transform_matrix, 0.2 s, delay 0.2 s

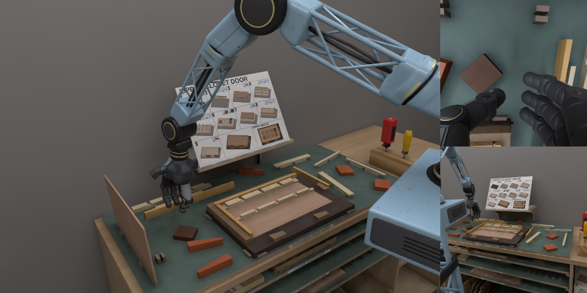R 812 169 956, 9 4 -100, 96 -25 8, 23, tips 0 -24 176, 30 22 178, 0 22 179, -30 21 178. Base. Camera -25 807 1610, 64 -65 -40, -72 -69 -5
matrix: 0.250 0.964 0.091 0.812 0.967 -0.254 0.036 0.169 0.057 0.079 -0.995 0.956; gripper: 0.023; thumb: 0.000 -0.024 0.176; index: 0.030 0.022 0.178; middle: 0.000 0.022 0.179; ring: -0.030 0.021 0.178
base: 0.000 0.000 0.000

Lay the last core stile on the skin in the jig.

matrix: 0.248 0.963 0.108 0.885 0.966 -0.254 0.049 0.203 0.075 0.092 -0.993 0.948; thumb: 0.000 -0.025 0.176; middle: 0.000 0.022 0.178
